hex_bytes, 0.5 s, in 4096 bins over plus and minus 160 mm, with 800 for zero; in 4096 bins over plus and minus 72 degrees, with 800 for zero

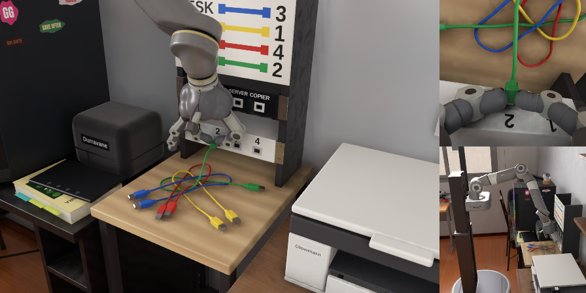R -13 411 872, 11 93 36, -94 -3 35, 8, tips 0 -18 158, 30 94 176, 0 13 160, -30 95 176. Camera 495, 0 44 90, 100 0 0

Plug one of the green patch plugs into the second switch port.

8017FD7F7800800800FFF800800800800800800800800800800800800
